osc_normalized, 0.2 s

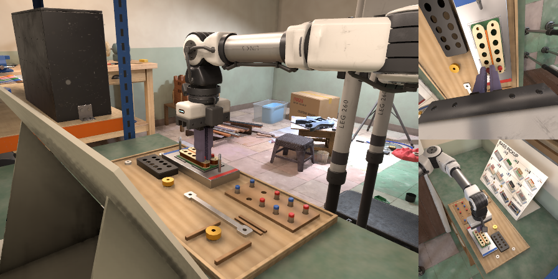R 621 -224 59, 0 1 -100, -100 1 0, 8. Camera 1039 274 316, -62 -71 -32, -76 65 1

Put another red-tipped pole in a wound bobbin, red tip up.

[0.000, 0.000, 0.000, 0.000, 0.000, 0.000, 0.58]
